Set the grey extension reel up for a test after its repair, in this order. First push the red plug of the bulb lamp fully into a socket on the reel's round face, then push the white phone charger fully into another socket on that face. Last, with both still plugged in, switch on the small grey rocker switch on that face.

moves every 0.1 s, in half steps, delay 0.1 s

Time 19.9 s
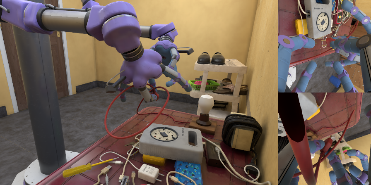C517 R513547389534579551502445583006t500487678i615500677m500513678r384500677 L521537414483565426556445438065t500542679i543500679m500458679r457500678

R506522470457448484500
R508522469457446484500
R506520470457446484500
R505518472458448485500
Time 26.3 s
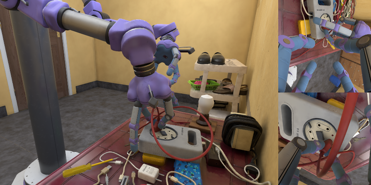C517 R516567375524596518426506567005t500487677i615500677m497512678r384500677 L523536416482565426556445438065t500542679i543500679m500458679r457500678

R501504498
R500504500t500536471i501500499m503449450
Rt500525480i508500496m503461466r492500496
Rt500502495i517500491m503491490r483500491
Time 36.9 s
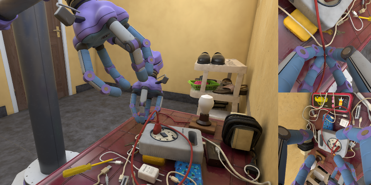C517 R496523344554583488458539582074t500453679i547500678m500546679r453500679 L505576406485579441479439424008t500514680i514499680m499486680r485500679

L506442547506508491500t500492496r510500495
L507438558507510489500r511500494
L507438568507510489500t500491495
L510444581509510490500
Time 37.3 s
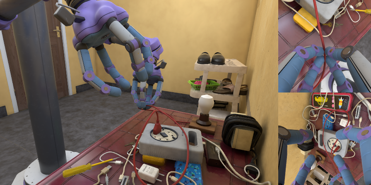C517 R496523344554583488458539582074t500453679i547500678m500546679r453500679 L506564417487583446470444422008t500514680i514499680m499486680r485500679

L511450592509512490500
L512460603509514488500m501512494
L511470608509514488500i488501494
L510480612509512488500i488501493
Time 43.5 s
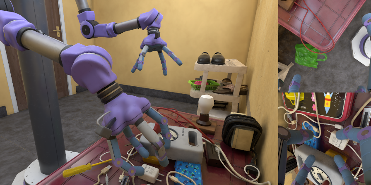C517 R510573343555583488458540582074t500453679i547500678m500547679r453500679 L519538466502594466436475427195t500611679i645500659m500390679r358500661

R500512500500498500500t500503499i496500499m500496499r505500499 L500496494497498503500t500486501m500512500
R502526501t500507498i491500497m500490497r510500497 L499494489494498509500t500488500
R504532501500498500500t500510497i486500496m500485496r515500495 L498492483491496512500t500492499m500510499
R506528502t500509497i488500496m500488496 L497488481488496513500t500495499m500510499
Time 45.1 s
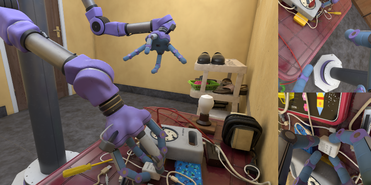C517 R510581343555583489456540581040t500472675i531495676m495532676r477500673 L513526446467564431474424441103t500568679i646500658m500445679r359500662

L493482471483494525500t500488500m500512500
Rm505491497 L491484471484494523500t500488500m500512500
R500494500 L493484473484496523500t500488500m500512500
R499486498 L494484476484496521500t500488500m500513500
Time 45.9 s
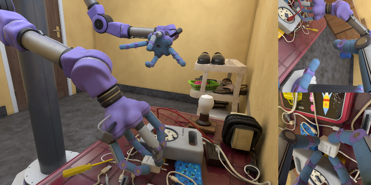C517 R510574342555583489456540581039t500473675i530494676m495532677r477500673 L510518434456535417505409459048t500537679i646500658m500469679r359500662

R497452497 L498494491t500497498i498500501m500509496r497500497
Lt500498499i500500499m500502499r495500496
Lt500493499i498500501m500505498r496500497
Lt500491497i494500505m500508496r501500500
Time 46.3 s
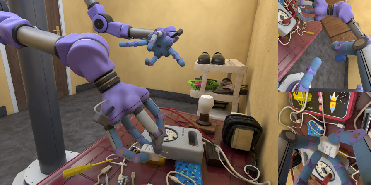C517 R509566342555583489456540581039t500473675i530494676m495532677r477500673 L510517433456530416510408462037t500532678i644500658m500475677r358500662

Lt500491497m500511495r507500505
Lt500501502i503500498m500493503r496500497
Lt500503502i504500497m500495503r495500496
Lt500504503i505500496m500490505r494500495
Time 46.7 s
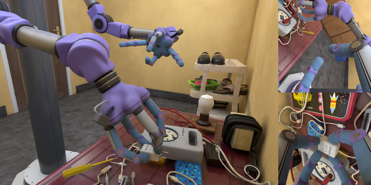C517 R509566342555583489456540581039t500473675i530494676m495532677r477500673 L510517433456530416510408462028t500526677i642500661m500478676r357500661

Lt500502501m500495502r498500498
Li502500498
hold
Lr497500497
hold
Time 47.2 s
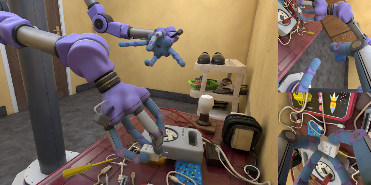C517 R509566342555583489456540581039t500473675i530494676m495532677r477500673 L510517433456530416510408462037t500529679i646500658m500472679r356500660

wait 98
R498476499499498496500 L502500501489508489500t500504500m500496500
R499450498496496491500 L505500503478516474500t500506500m500494500
R497430497497494489500 L509500506468522463500
R496420499497492489500 L511498507464524457500
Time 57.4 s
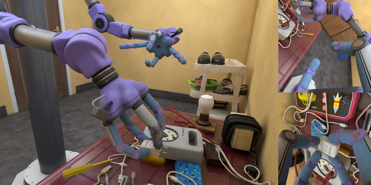C517 R509561342558581489457542580039t500473675i530494676m495532677r477500673 L510517433454528416500405469044t500532679i646500657m500469679r356500660

R496410501497490489500 L511498507461526452500
R496404507499488489500 L511496507458528448500
R496404514500486492500 L513496507456528447500
R496404515500482492500 L513494507456528447500
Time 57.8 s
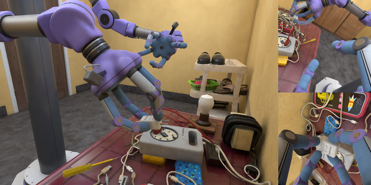C517 R508543342565576491455547576039t500473675i530494676m495532677r477500673 L512516435446521418463407500049t500535679i646500657m500466679r356500660

R496410522500482492500 L510494509460526448500
R496416522500482494500 L509494506463524453500
R496428522499482496500 L507496506468522458500
R497444518499484496500 L505496505474518466500
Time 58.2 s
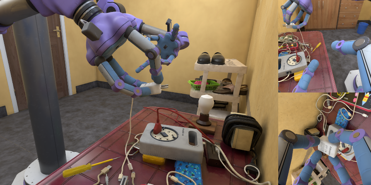C517 R507523347569572498449551570039t500473675i530494676m495532677r477500673 L514515437439518423436432535049t500535679i646500657m500466679r356500660

R499468510 L503498503484510481500
hold
L500500500
R500500500
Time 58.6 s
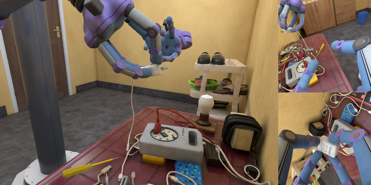C517 R507516349570571503445552566039t500473675i530494676m495532677r477500673 L515514438435518426430448549049t500535679i646500657m500466679r356500660

hold
hold
hold
hold
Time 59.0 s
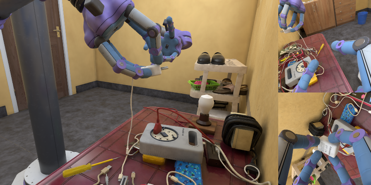C517 R507516349571571503445552566039t500473675i530494676m495532677r477500673 L514514438435518426430448548049t500535679i646500657m500466679r356500660

hold
hold
hold
hold
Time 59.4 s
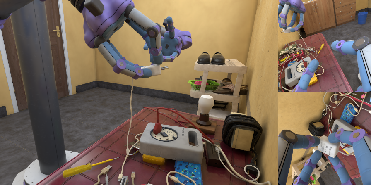C517 R507516349571571503445552566039t500473675i530494676m495532677r477500673 L514514438435518426430448548049t500535679i646500657m500466679r356500660

hold
hold
hold
hold
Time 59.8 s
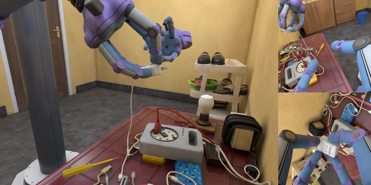C517 R507516349571571503445552566039t500473675i530494676m495532677r477500673 L515514438435518426430448548049t500535679i646500657m500466679r356500660

hold
hold
hold
hold
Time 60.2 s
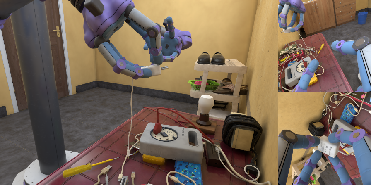C517 R507516349571571503445552566039t500473675i530494676m495532677r477500673 L515514438435518426430448548049t500535679i646500657m500466679r356500660

hold
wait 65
R499500527505490503500
R500500554513478506500
R502498577519468507500
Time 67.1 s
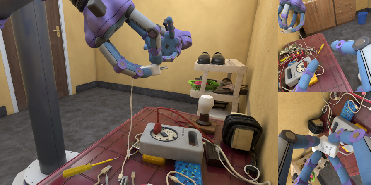C517 R507516353569572508441549564039t500473675i530494676m495532677r478500673 L514514438435518426430448548049t500535679i646500657m500466679r356500660

R503498590522462510500
R502498602526456511500
R502498608528452510500
R501498614530450510500
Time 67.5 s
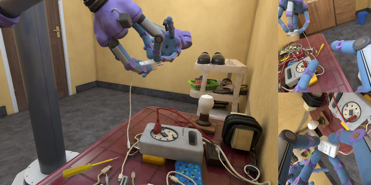C517 R506516373558572537422535552039t500473675i530494676m495532677r478500673 L514514438435518426430448548049t500535679i646500657m500466679r356500660

R502496618530450510500
R502496618531450508500
R501496614530450506500
R501498606527454507500
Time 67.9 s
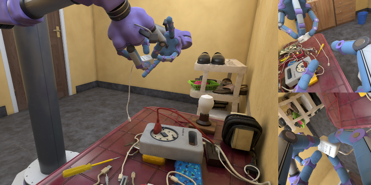C517 R506515399535564569406522528039t500473675i530494676m495532677r478500673 L514514438435518426430448548049t500535679i646500657m500466679r356500660

R501498599525458507500
R498498586521464506500
R498496570517472505500
R499496541510484503500
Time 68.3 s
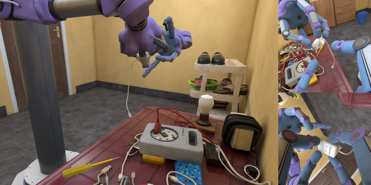C517 R505514419511552585401515503039t500473675i530494676m495532677r478500673 L515514438435518426430448548049t500535679i646500657m500466679r356500660

R500498515504494501500
hold
hold
hold
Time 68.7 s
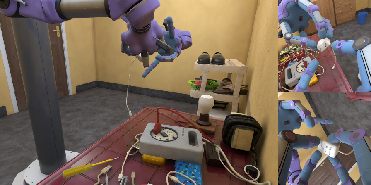C517 R504514422506549587401514499039t500473675i530494676m495532677r478500673 L515514438435518426430448548049t500535679i646500657m500466679r356500660

hold
hold
hold
hold
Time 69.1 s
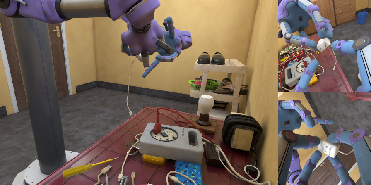C517 R504514422506549587401514499039t500473675i530494676m495532677r478500673 L515514438435518426430448548049t500535679i646500657m500466679r356500660

hold
hold
hold
hold
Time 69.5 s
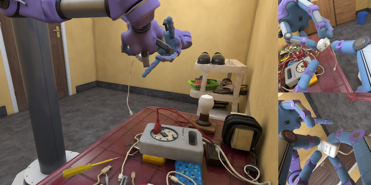C517 R504514422506549587401514499039t500473675i530494676m495532677r478500673 L514514438435518426430448548049t500535679i646500657m500466679r356500660

hold
hold
hold
hold
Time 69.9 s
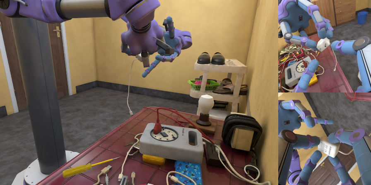C517 R504514422506549587401514499039t500473675i530494676m495532677r478500673 L515514438435518426430448548049t500535679i646500657m500466679r356500660

hold
hold
hold
hold
hold
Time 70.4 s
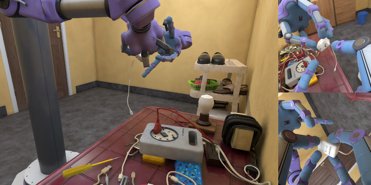C517 R504514422506549587401514499039t500473675i530494676m495532677r478500673 L514514438435518426430448548049t500535679i646500657m500466679r356500660

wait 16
L499500498
L491502487501498498500
L480502474501496498500
L473504470
L475506471498496499500
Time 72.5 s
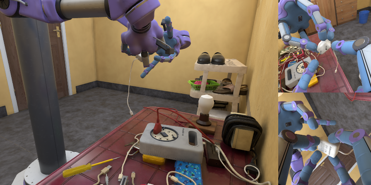C517 R504514422506549587401514499039t500473675i530494676m495532677r478500673 L512514434437519425429448547049t500535679i646500657m500466679r356500660

L480506474
L483506479
L488504484
L490502489
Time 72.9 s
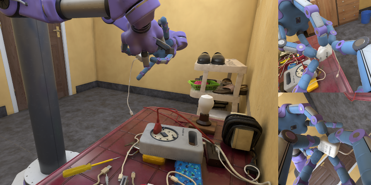C517 R504514422506549587401514499039t500473675i530494676m495532677r478500673 L508516429438519424428449546049t500535679i646500657m500466679r356500660

hold
L498502499
hold
hold
hold
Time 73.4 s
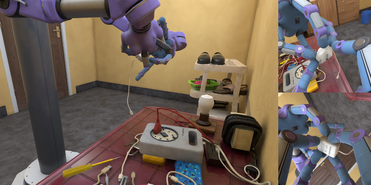C517 R504514422506549587401514499039t500473675i530494676m495532677r478500673 L507516428438519424428449546049t500535679i646500657m500466679r356500660

hold
Lt500495500m500505500r498500498
hold
Lt500495500m500505500
Lt500495500m500506500r497500497
Lt500495500m500506500
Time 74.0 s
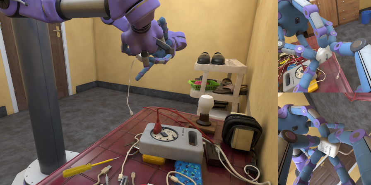C517 R504514422506549587401514499039t500473675i530494676m495532677r478500673 L507516428438519424428449546039t500529679i646500657m500470679r357500661

Lt500495500m500500499
Lt500499500m500503499
Lt500495497i498500502m500510495r498500498
Li495500505m500512496r499500499
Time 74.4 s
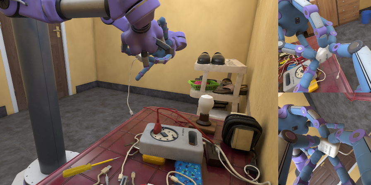C517 R504514422506549587401514499039t500473675i530494676m495532677r478500673 L507516428438519424428449546034t500526679i646500657m500472679r358500661

Li494500505m500509496r500500499
Lt500494497m500509496r499500499
Lt500493497m500510496r499500499
Li496500503m500511495
Lt500492496i496500503m500512494r498500498
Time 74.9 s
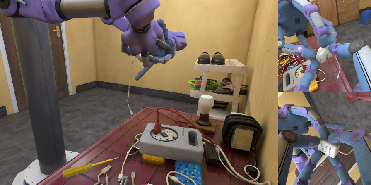C517 R504514422506549587401514499039t500473675i530494676m495532677r478500673 L507516428438519424428449546031t500525678i639500663m500474679r362500665

Lt500491496i496500503m500513494r498500498
Lt500490495i497500502m500514493r498500498
Li497500502m500515493
Lt500489494i497500502m500517492r497500497
hold
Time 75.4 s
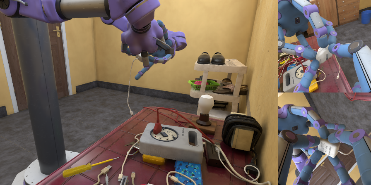C517 R504514422506549587401514499039t500473675i530494676m495532677r478500673 L507516428438519424428449546030t500525678i634500667m500475678r366500668

Lt500488494i497500502m500519491r496500497
Lt500487494m500520490
Lt500486493i497500502m500521489r496500497
Lt500485492m500522488
hold
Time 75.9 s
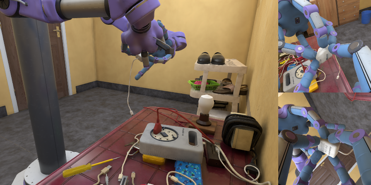C517 R504514422506549587401514499039t500473675i530494676m495532677r478500673 L507516428438519424428449546030t500524678i630500669m500475678r365500667

Lt500484491i497500502m500524487r499500499
Lt500483491m500525486
Lt500483490i497500502m500526485r499500499
Lt500482490i497500501m500527484
Lt500481489i497500501m500528483r497500498
Li498500501m500529483r497500498
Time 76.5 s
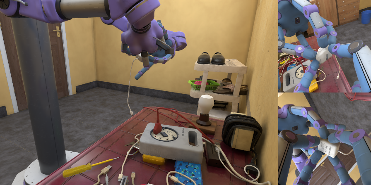C517 R504514422506549587401514499039t500473675i530494676m495532677r478500673 L507516428438519424428449546030t500524678i626500672m500475678r369500670

Lt500480489i499500501m500530482r498500498
Lt500479488i498500501m500531481
Lt500479487i498500501m500532480
Lt500478487i497500501m500533479r505500503
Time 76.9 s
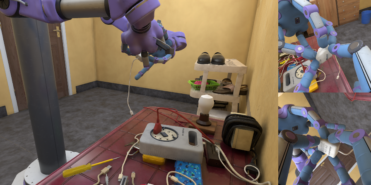C517 R504514422506549587401514499039t500473675i530494676m495532677r478500673 L507516428438519424428449546029t500524678i624500673m500475678r368500668

Lt500477486i498500501m500534478r508500505
hold
Lt500476485i498500501m500536476r506500503
Lt500475485i498500502m500537476r505500502
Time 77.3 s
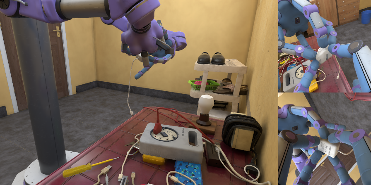C517 R504514422506549587401514499039t500473675i530494676m495532677r478500673 L507516428438519424428449546029t500524678i621500674m500475678r374500672

Rm505491496 Lt500475484i497500502m500538474r505500502
Lt500474484m500539474r505500502
Lt500473483i497500501m500539473r504500502
hold
Li498500501r503500501
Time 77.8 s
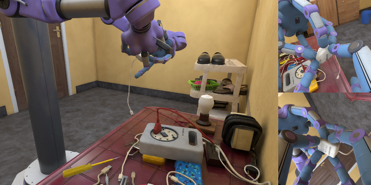C517 R504514422506549587401514499039t500473675i530494676m495531677r478500673 L507516428438519424428449546029t500524678i617500676m500475678r382500676

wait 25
Rt500499501i494504497m504492497r498500500
Rt500494502i501504499m504499499r492500502
Rt500488504i509504502m504508502r484500505
Rt500487503i512504503m504511502r482500505
Rt500491502i511505503m505511502
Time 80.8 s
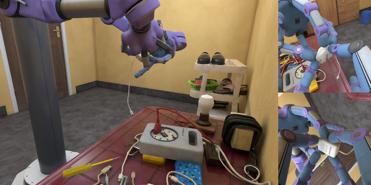C517 R504514422506549587401514499047t500466677i533495676m496534677r470500676 L507516428438519424428449546029t500524678i616500677m499475678r385500676

hold
Ri502502500m501502500
hold
hold
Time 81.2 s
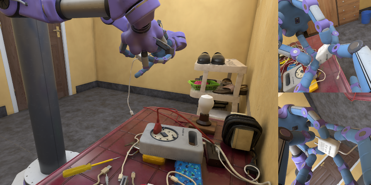C517 R504514422506549587401514499066t500458679i543500679m501544679r458500679 L507516428438519424428449546029t500524678i616500677m499475678r385500676

hold
R498494483507502504500 L501500498497496503500t500474483i499500500m501540472r500500501
R497490466512504509500 L499500498493494504500
R495488457517506513500 L498502499490492506500
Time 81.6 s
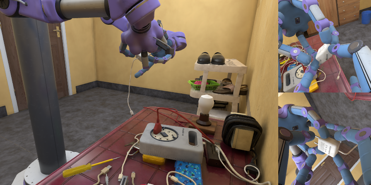C517 R504513421506548588401513500066t500457679i543500679m500543679r457500679 L507516428438518423428449546029t500524678i616500677m499475678r384500677

R496488462521508514500 L499500498490490508500
R497492466523510516500 L498502499489488510500
R497494470522510518500 L497502497487486511500
R495500478524512519500 L497502497485486510500
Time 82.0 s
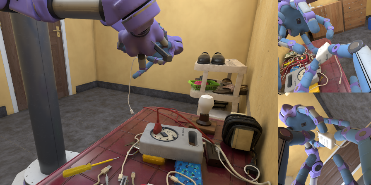C517 R504510413507536593400503506066t500457679i543500679m500543679r457500679 L507516427443509418427448545029t500524677i615500677m500475678r384500677

R498502485524514519500 L497502495485486510500
R496508493523516521500 L497502497484484512500
R494512498523518523500 L497500497484484512500
R491516504523518523500 L497502497484484512500
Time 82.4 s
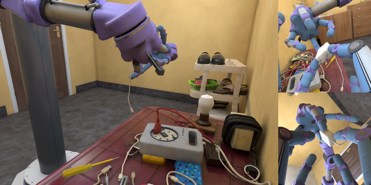C517 R503510410512521597402486515066t500457679i543500679m500543679r457500679 L506516426452496412427447543029t500524677i615500677m500475678r384500677

R491516504523520523500 L497500495485484510500
R490514506521520522500 L497502497485484510500
R490512506519520522500t500504500i496500500m500496500r504500500 L497502497485486510500
R492508506518522519500 L497502495487486511500
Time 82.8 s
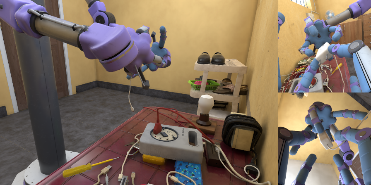C517 R501513411523508597409467525066t500457679i543500679m500543679r457500679 L506515426463482409426446540029t500524677i615500677m500475678r384500677

R493506504516522519500t500502499i498500499m500498499r502500499 L495502495487486511500
R495500503514520518500t500505498i493500498m500493498r507500498 L495500495487486509500
R499496502512518516500t500501500i499500500m500499500r501500500 L497502495487488509500
R502492501511516513500t500499501m500500501 L499500498490490508500
